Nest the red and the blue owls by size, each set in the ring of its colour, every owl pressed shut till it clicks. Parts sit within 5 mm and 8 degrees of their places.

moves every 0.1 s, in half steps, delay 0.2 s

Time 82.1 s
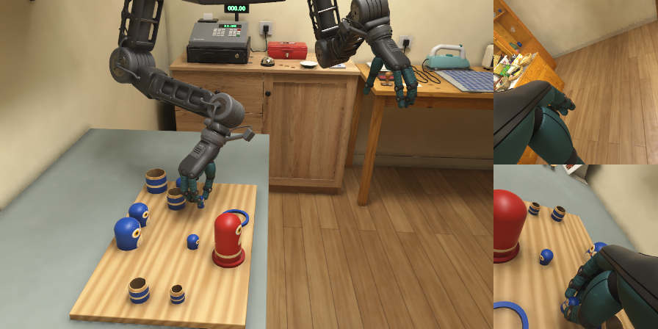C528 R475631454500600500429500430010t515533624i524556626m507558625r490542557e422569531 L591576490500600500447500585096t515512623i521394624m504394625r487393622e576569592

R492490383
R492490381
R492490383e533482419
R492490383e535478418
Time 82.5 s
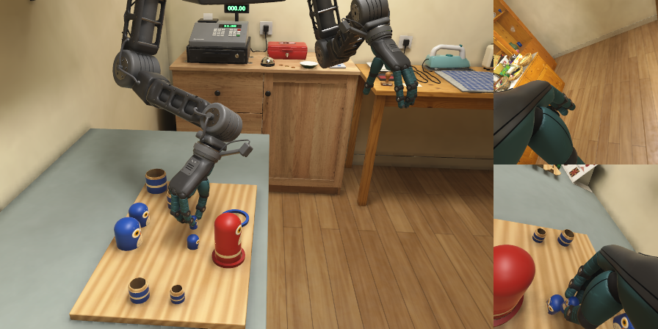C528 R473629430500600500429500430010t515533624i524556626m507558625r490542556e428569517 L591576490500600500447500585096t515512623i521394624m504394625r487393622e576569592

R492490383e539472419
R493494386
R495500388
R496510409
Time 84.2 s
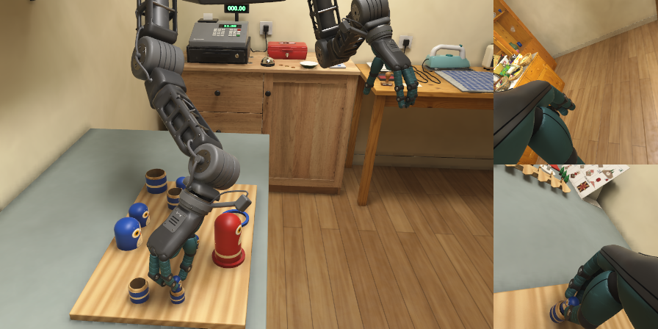C528 R470633389495600500429497430009t515533624i524556626m507558625r490542556e451555484 L591576490500600500447500585096t515512623i521394624m504394625r487393622e576569592

R500506500t502515495i498492497r500501500
hold
hold
hold
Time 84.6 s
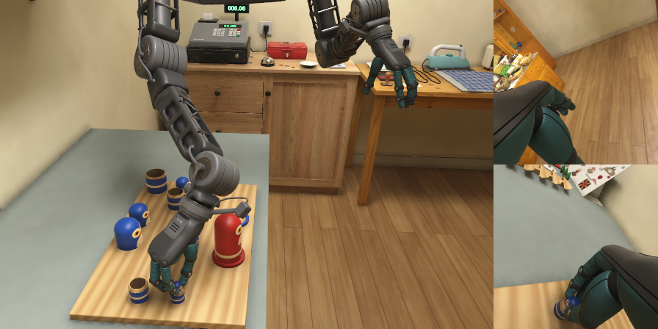C528 R470637389496600500429497430009t515533624i524556626m507558625r490543555e452555483 L591576490500600500447500585096t515512623i521394624m504394625r487393622e576569592

R500500500
Rt501507498i499496499m499497499
R500498500t500499500i500499500m500499500
R500496500t500498500i500502500m500502500
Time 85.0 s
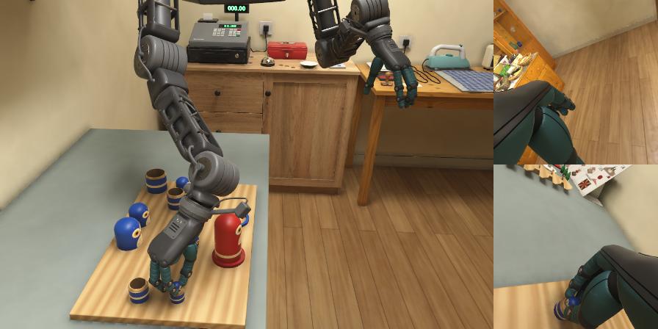C528 R470637389496600500429497430009t515533624i524556626m507558625r490543556e452555483 L591576490500600500447500585096t515512623i521394624m504394625r487393622e576569592

R500494500t500496500i500504500m501504500
R498488508500500498500t500491500i500513500m500511500r500499502
R499474522499500494500t500486500i500518499m500516500r500499505
R501472551500500492500t500491500i500513499m500512500r500499505
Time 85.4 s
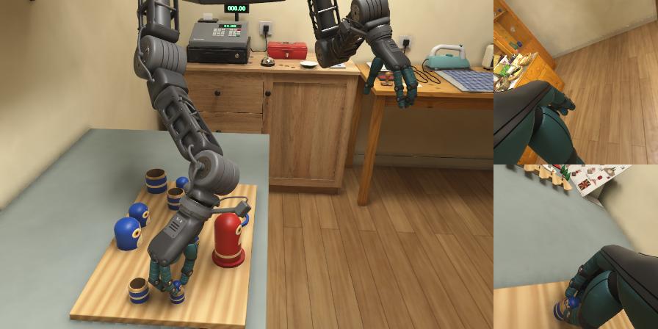C528 R470636389496600500429497430015t515530624i524559626m507560625r490543556e452555483 L591576490500600500447500585096t515512623i521394624m504394625r487393622e576569592

R504482583r500499505
R506496606m500501500r500499505
R509502615r500499504e445534578
R509504613t500501500r500499503e450526575
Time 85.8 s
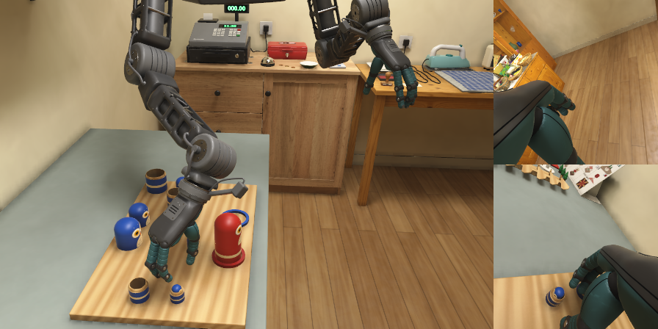C528 R470631398500600500429499430042t515518624i524575625m507575625r490542561e442561493 L591576490500600500447500585096t515512623i521394624m504394625r487393622e576569592

R508504607e457520570
R507510588
R505518561
R503518533
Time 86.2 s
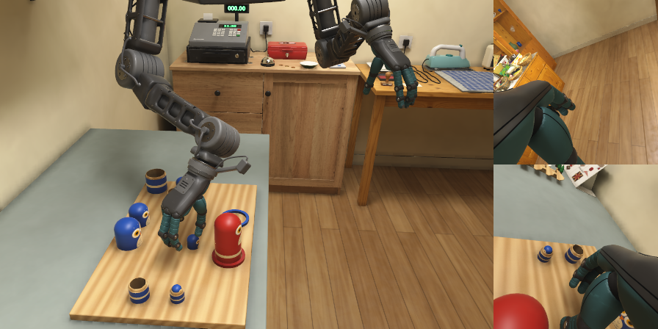C528 R472632421500600499429499430042t515519624i524575625m507575625r490540566e432567508 L591576490500600500447500585096t515512623i521394624m504394625r487393622e576569592

hold
R502504502
hold
hold
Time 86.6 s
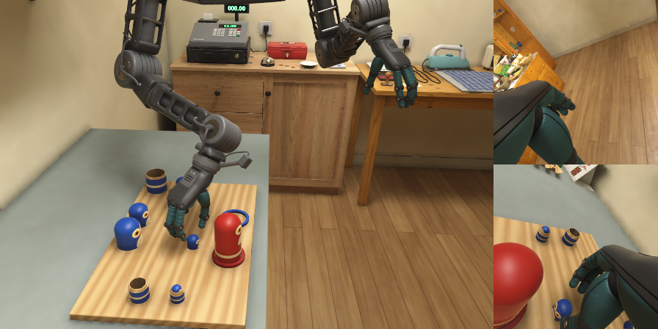C528 R473635430500600500429500430041t515519624i524575625m507575625r490540566e430569514 L591576490500600500447500585096t515512623i521394624m504394625r487393622e576569592

R502516500
R502532500
R502538500
R500528500
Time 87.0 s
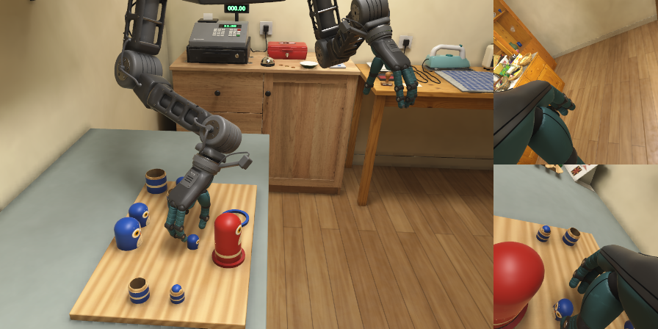C528 R473636429500600500429500430041t515519624i524575625m507575625r490540566e431569514 L591576490500600500447500585096t515512623i521394624m504394625r487393622e576569592

R498516500
hold
hold
hold
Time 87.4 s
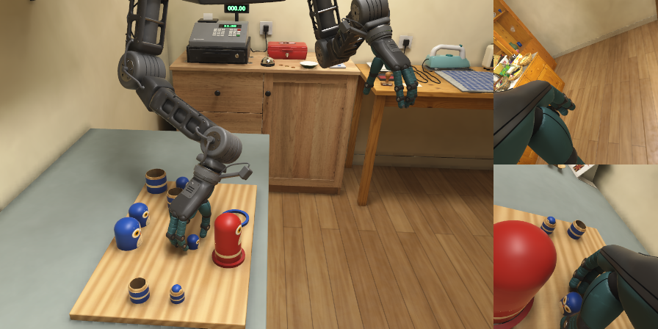C528 R473642429500600500429500430041t515519624i524575625m507575625r490540566e433569514 L591576490500600500447500585096t515512623i521394624m504394625r487393622e576569592

Rt500505500i500496500m500495500
hold
Ri500496500m500495500
Rt500504500i500496500m500495500
Ri500496500m500495500
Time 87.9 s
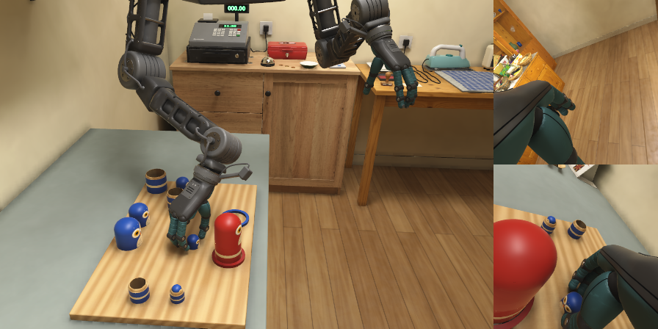C528 R473642429500600500429500430033t515523624i524572625m507571625r490540566e433569514 L591576490500600500447500585096t515512623i521394624m504394625r487393622e576569592

Rt500504500i500496500m500495500
Rt500504500i500496500m500495500
Rt500499500i500496500m500499500
Rt500499500i500496500
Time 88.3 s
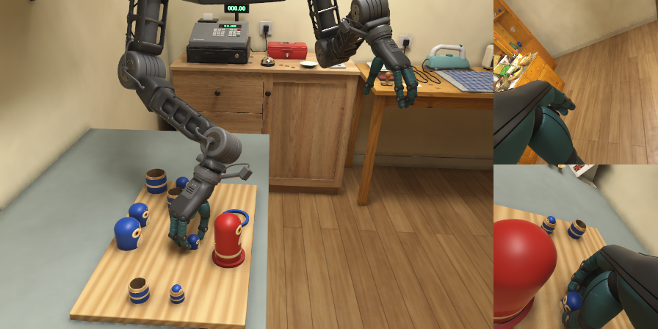C528 R473642429500600500429500430025t515526624i524567625m507565626r490540566e433569514 L591576490500600500447500585096t515512623i521394624m504394625r487393622e576569592

Ri500496500
Ri500496500
Rt500504500i499500500m499498500
Rt501509498i499499499m499496499r500500499
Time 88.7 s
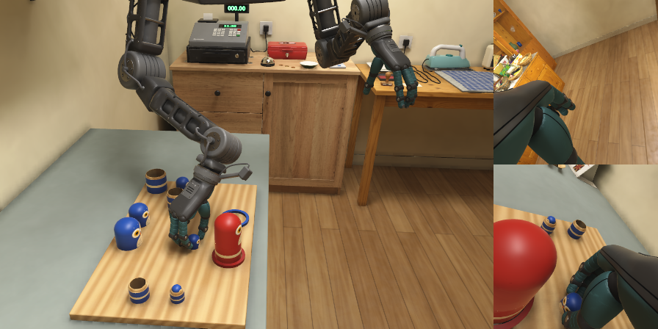C528 R473642429500600500429500430024t515525625i524563625m507565625r490540566e433569514 L591576490500600500447500585096t515512623i521394624m504394625r487393622e576569592

Ri499498499r500500497
R500490492i500496499
R498474475t500508498i499495499m500496498r500500497
R496462444t500509498m500495498r500500497
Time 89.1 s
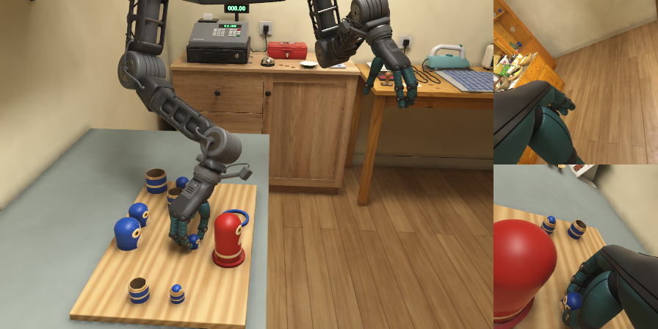C528 R473642429500600500429500430021t515527624i524563625m506564626r490540564e433569514 L591576490500600500447500585096t515512623i521394624m504394625r487393622e576569592

R495462415
R495468396r500501497
R493470390
R492474391
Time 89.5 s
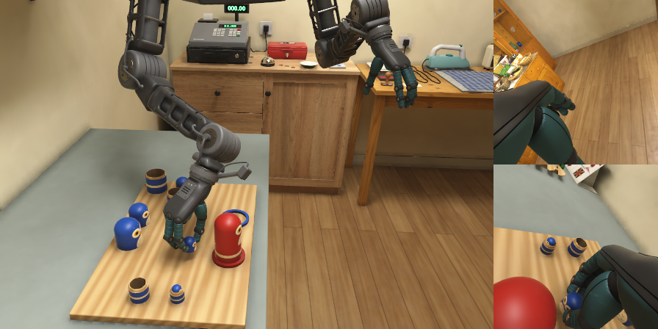C528 R472635417500600500429500430021t515527624i523563625m506564625r490540560e435567508 L591576490500600500447500585096t515512623i521394624m504394625r487393622e576569592

R493474396t501511497i499494498m500495498r500501497
R495486415t501513497i499493498m500494498
R497500440r500501498
R499512469r500501499
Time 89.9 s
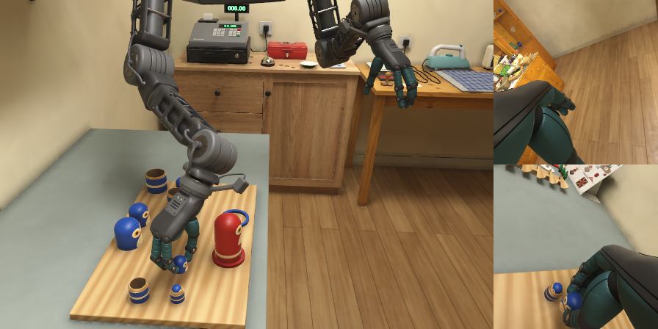C528 R470630396500600500429500430020t515528624i523563625m506564625r490542557e443561493 L591576490500600500447500585096t515512623i521394624m504394625r487393622e576569592

hold
Rt501508498i500495498m500496498
hold
R498500500
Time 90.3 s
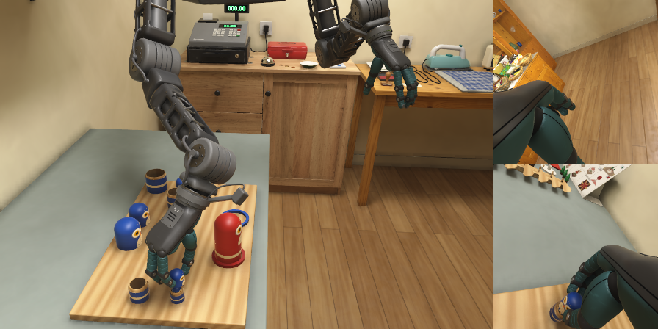C528 R470631390500600500429500430020t515528624i523563625m506564625r490543556e448557486 L591576490500600500447500585096t515512623i521394624m504394625r487393622e576569592

R498502500i499496499
R498506498
R498510498
R500516498
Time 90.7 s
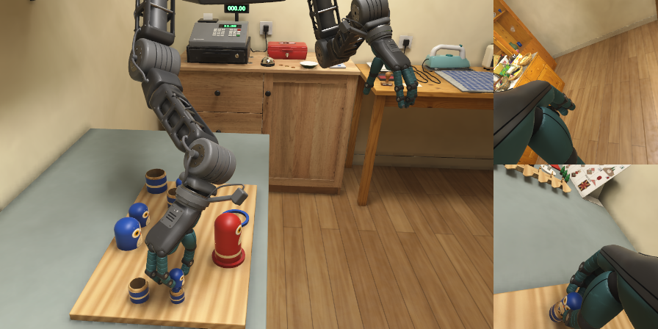C528 R470631390500600500429500430021t515527624i524563625m506563625r490543556e448557486 L591576490500600500447500585096t515512623i521394624m504394625r487393622e576569592

R500520500
R500520502
R502516500
R502510500
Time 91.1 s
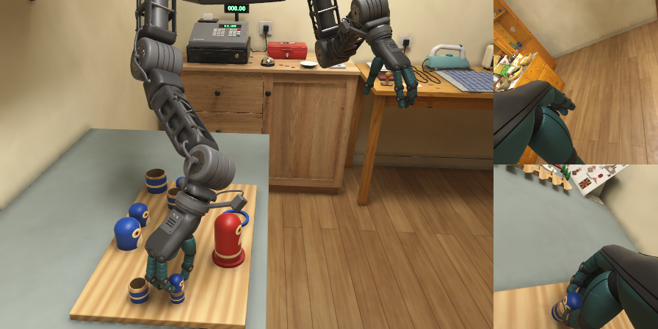C528 R470635389500600500429500430021t515527624i524563625m506564625r490543556e450556485 L591576490500600500447500585096t515512623i521394624m504394625r487393622e576569592

hold
hold
hold
hold
